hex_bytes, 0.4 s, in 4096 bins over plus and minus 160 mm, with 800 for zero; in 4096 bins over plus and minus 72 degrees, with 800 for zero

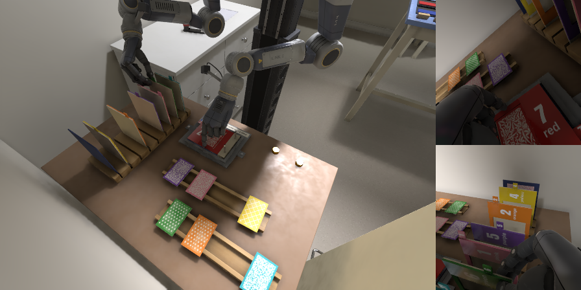R -228 421 596, 51 81 -29, -54 5 -84, 0, tips 16 38 124, 24 53 125, 8 53 126, -10 41 59, -21 39 54. L -10 534 461, 0 100 0, 54 0 84, 61, tips 15 5 125, 15 -100 126, 6 -43 70, -10 -41 62, -22 -40 56. Base. Camera 571, 1 79 61, 100 -1 0

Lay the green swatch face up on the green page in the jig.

8087FF7FA800800800FFF8008008008008008008008008008028107DA7F58157DF7906056E28008007F24E17FF80E7FD8007EE7F980080181E80080181C7FF80080C800800800
